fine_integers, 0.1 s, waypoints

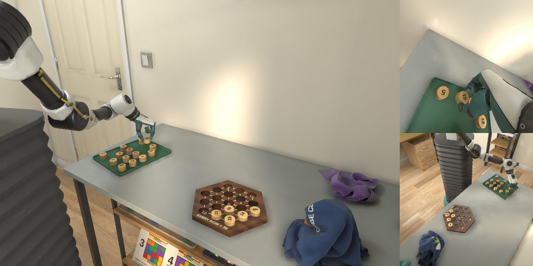R 601 -240 832, 0 0 -100, 70 -71 0, 17, tips 15 23 124, 15 66 126, 7 44 66, -10 41 59, -21 41 53. Base. Camera -492 -715 1359, 90 18 -40, 19 -98 -1
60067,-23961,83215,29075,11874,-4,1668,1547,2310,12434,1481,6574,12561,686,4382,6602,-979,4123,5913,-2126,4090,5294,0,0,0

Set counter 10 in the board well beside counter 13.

55964,-27364,85111,30003,9331,15,111,1602,2951,12324,1643,5935,12454,678,4381,6642,-1001,4044,5979,-2075,4094,5273,56,8,6
